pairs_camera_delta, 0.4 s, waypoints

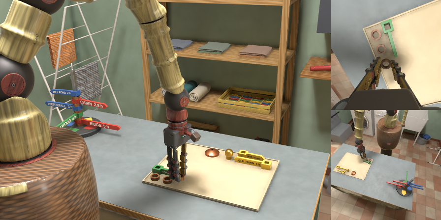R 47 218 1376, 4 92 39, 68 -31 66, 31. Base. Camera 1619, -4 -92 -39

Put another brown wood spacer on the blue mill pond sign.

position x=-63 y=-139 z=+9 rotation rx=-0.2 ry=-2.7 rz=-1.3 grip=-2 | base forward=+0 left=+0 turn_left=+0.0
